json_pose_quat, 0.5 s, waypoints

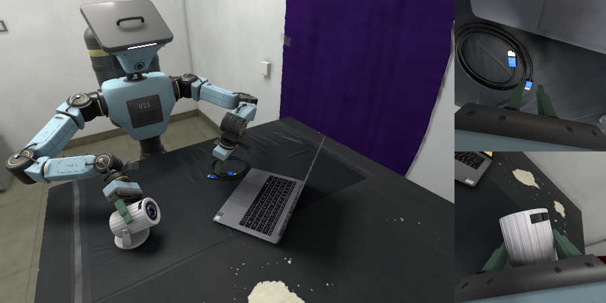R 602 -159 78, 86 18 -49, 49 -56 66, 81. L 478 169 59, -26 -19 -95, 58 -82 0, 26. Camera 1222 -149 634, -77 37 -53, 46 89 -6
{"right": {"position": [0.602, -0.159, 0.078], "rotation": [0.164, 0.742, 0.439, 0.480], "gripper": 0.081}, "left": {"position": [0.478, 0.169, 0.059], "rotation": [0.050, 0.941, 0.298, -0.153], "gripper": 0.026}}

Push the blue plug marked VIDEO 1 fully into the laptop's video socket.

{"right": {"position": [0.601, -0.159, 0.076], "rotation": [0.165, 0.741, 0.439, 0.480], "gripper": 0.072}, "left": {"position": [0.434, 0.139, 0.028], "rotation": [0.056, 0.939, 0.297, -0.165], "gripper": 0.022}}
